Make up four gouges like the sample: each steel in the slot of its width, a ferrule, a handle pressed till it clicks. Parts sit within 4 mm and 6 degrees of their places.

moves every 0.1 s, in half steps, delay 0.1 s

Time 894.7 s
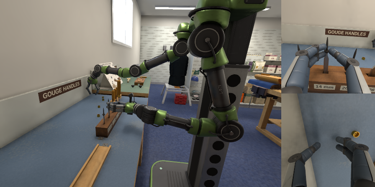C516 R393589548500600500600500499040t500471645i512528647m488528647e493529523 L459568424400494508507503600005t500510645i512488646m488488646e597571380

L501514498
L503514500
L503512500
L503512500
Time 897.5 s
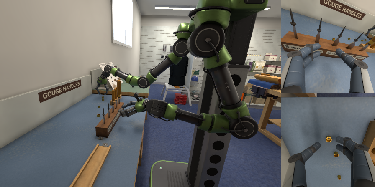C516 R414589550500600500600500498040t500471645i512528647m488528647e511552521 L478576429411539525517476596039t500529646i512472646m488472646e608565378

L508498503503502492500
hold
hold
hold
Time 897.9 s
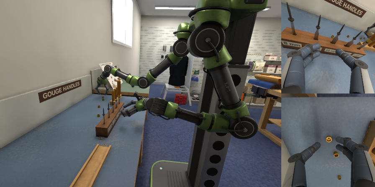C516 R414589550500600500600500498040t500471645i512528647m488528647e511552521 L478576430413541526517475595039t500529646i512472646m488472646e608565378

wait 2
R502516501t500505500i500495500m500495500
R502532501500498500500
R502544501i500495500m500495500
R501542498t500505500i500495500m500495500
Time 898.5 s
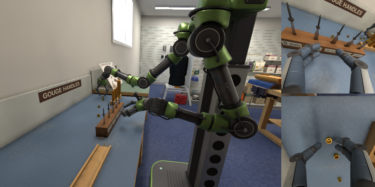C516 R414593550500600500600500499031t500476645i512524647m488524647e511552521 L478576430413541526517475595039t500529646i512472646m488472646e608566378

R501528498t500505500i500495500m500495500
Ri500495500m500495500
R503504500t500505500i500495500m500495500
Rt500505500i500495500m500495500
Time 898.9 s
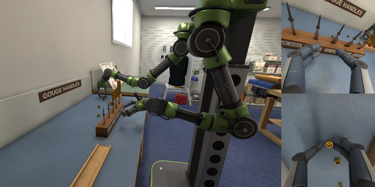C516 R414596550500600500600500499021t500481645i512518647m488518647e512552521 L478576430413541526517475595039t500529646i512472646m488472646e608566378

Ri500495500m500495500
Rt500505500i500495500m500495500
Rt500505500i500495500m500495500
Rt500502500i500494500m500494500
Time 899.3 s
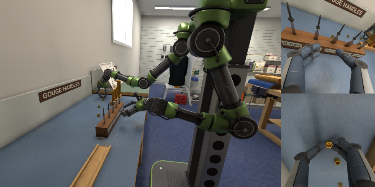C516 R414597550500600500600500499011t500486646i512514647m488514647e512553521 L478576430413541526517475595039t500529646i512472646m488472646e608566378

Rt500502499i500498499m500498499
Rt500506497i500495497m500495497
Rt500511495i500493496m500493496
Rm500492497
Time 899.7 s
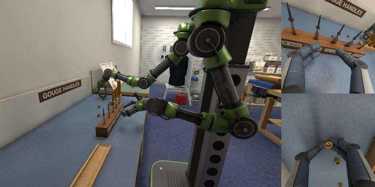C516 R414597550500600500600500499009t500486645i512512646m488512646e512553521 L478576430413541526517475595039t500529646i512472646m488472646e608566378

Rt500510496
Ri500493497
Rm500492497
hold
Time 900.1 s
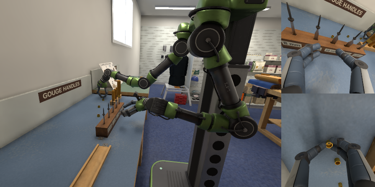C516 R414597550500600500600500499008t500487645i512512646m488512647e512553521 L478576430413541526517475595039t500529646i512472646m488472646e608566378

R500496500
hold
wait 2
R503476492502496501500
R507454480502492501500
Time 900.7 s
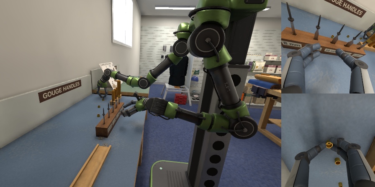C516 R414596550500600500600500499008t500487645i512512646m488512647e512552521 L478576430413541526517475595039t500529646i512472646m488472646e608566378

R514438449501484498500
R522438417501478496500
R527442389502474494500
R531446377502474494500
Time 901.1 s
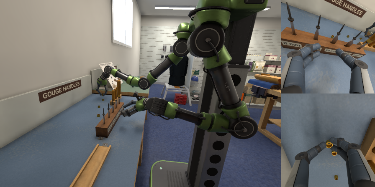C516 R416587542501600501600499508008t500487645i512512646m488512647e512554517 L478576430413541526517475595039t500529646i512472646m488472646e608566378

R534450374502476494500
R536452374502476494500
R538454375501476496500
R542454375501476496500
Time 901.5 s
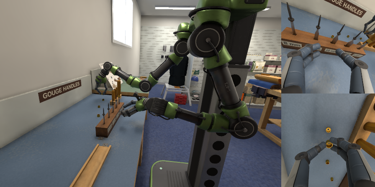C516 R421579521504600503597496522008t500487645i512512646m488512647e514557509 L478576430413541526517475595039t500529646i512472646m488472646e608566378

R546454378501478496500
R548454377501478496500
R550454378498478496500
R552454380498478496500
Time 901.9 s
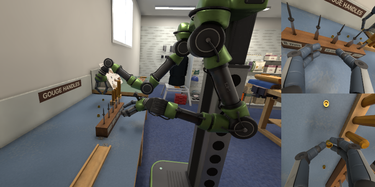C516 R428572501505600504594494534008t500487645i512512646m488512647e516559500 L478576430413541526517475595039t500529646i512472646m488472646e608566378

R552454380500478497500
R552456380501478498500
R554456379501478498500
R558458381500480497500
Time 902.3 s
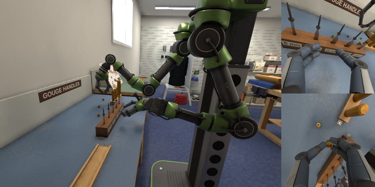C516 R436565481506600505588493546008t500487645i512512646m488512647e517560492 L478576430413541526517475595039t500529646i512472646m488472646e608566378

R567456388498478499500
R578458401497476500500
R590464426496474502500
R595474453495474504500
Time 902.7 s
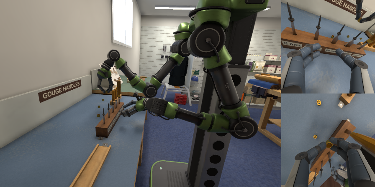C516 R447558463505600505582493557008t500487645i512512646m488512647e520561485 L478576430413541526517475595039t500529646i512472646m488472646e608566378

R582490482495474504500
R562502503493476503500
R535506510
L502500501
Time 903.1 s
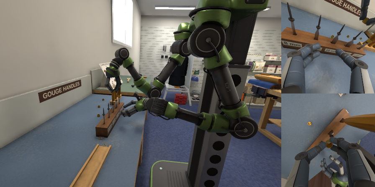C516 R460556459502600503573497568008t500487645i512512646m488512647e526565486 L479576430413541526517475595039t500529646i512472646m488472646e608566378

hold
R504500501
hold
hold
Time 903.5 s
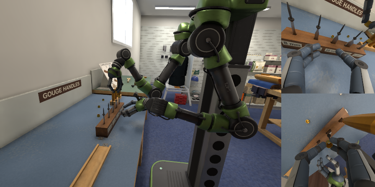C516 R461556459502600502572497570008t500487645i512512646m488512647e526565486 L478576430413541526517474595039t500529646i512472646m488472646e608566378

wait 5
R500500503
Rt500508497m500491496
hold
hold
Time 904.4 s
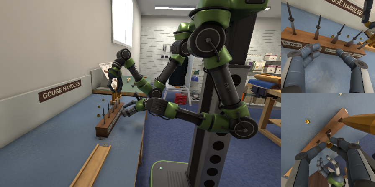C516 R461557460502600502572497570008t500487645i512512646m488512646e526565486 L478576430413541526517475595039t500529646i512472646m488472646e608566378

hold
R502502501
R503504502
R504508505
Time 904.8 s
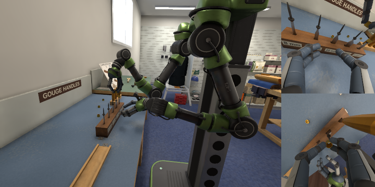C516 R461557460502600502572497570008t500487645i512512646m488512646e527565486 L478576430413541526517475595039t500529646i512472646m488472646e608566378

R504508505
R502510504
R500512503
R502514501
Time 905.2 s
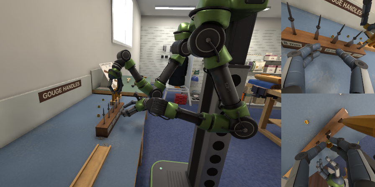C516 R461559460502600502572497570008t500487645i512512646m488512646e528566487 L479576430413541526517475595039t500529646i512472646m488472646e608566378

R502514501
R502514501
R502512501
R502512501
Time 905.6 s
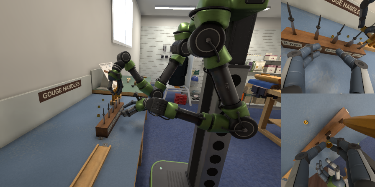C516 R461561461502600502572497570008t500487645i512512646m488512646e530567487 L479576430413541526517475595039t500529646i512472646m488472646e608566378

R502512501
R502514501
R502514501
R502514501
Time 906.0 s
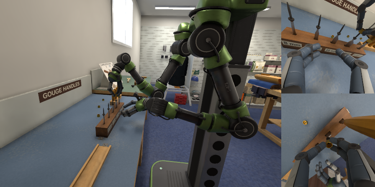C516 R461564461502600502572497570008t500487645i512512646m488512646e531568488 L478576430413541526517475595039t500529646i512472646m488472646e608566378

R503514500
R503514500
R503514500
R502512501
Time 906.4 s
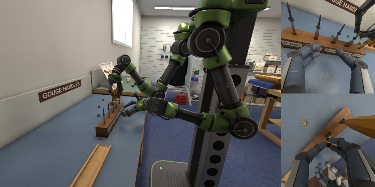C516 R461566461502600502572497570008t500487645i512512646m488512646e533569488 L479576430413541526517475595039t500529646i512472646m488472646e608566378

R502512501
R502512501
R502512501
R502508501
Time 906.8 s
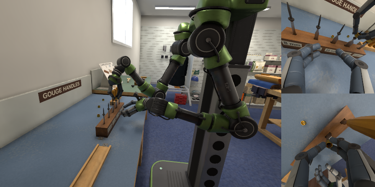C516 R461568461502600502572497570008t500487645i512512646m488512646e534569489 L478576430413541526517475595039t500529646i512472646m488472646e608566378

R502504501
hold
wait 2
Rt500505498i500496499m500496498
Rt500501500i500499500m500499500
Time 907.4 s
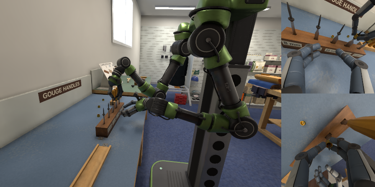C516 R461569461502600502572497570008t500487645i512512646m488512646e534570489 L478576430413541526517475595039t500529646i512472646m488472646e608566378

Rt500498500i500502500m500501500
R502494501t500497500i500503500m500503500
R503474500t500496500i500504500m500504500
R504452501t500492500i500509500m500509500 L499496502
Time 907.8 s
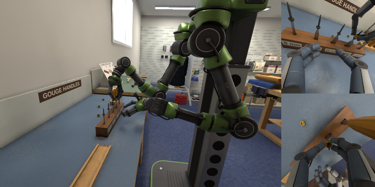C516 R461569461502600502572497570013t500484645i512514646m488514646e534569489 L479576430413541526517475595039t500529646i512472646m488472646e608566378

R517432500497502505500t500488500i500513500m500513500 L483476513500502497500
R537428507493504507500 L467454526499506492500
R563448528491506509500t500493500 L448426539496508485500
R584478555493508507500 L436412545494510481500
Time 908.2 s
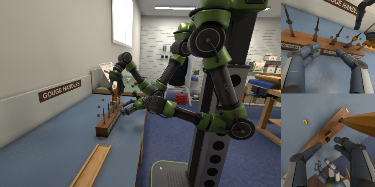C516 R464558461499600500573501569036t500473645i512526646m488526646e532568488 L475572432414544528518474595040t500529646i512472646m488472646e599570379

R589512578497508505500 L427410544492506477500
R587532592500510503500m500501500 L422418540490502473500
R578544600502510501500 L416438538488500469500
R566548604504512501500 L410460544486498465500
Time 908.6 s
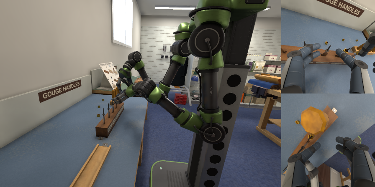C516 R478560473496600498576504565039t500471645i512528646m488528646e546575495 L463559440422556529518476595040t500529646i512472646m488472646e569578387

R540550610506516499500 L408488557486498461500
R511550611507518500500 L409512572486498458500
R483546603506520502500 L414536586485498455500
R465542590508520503500 L421552596485500455500
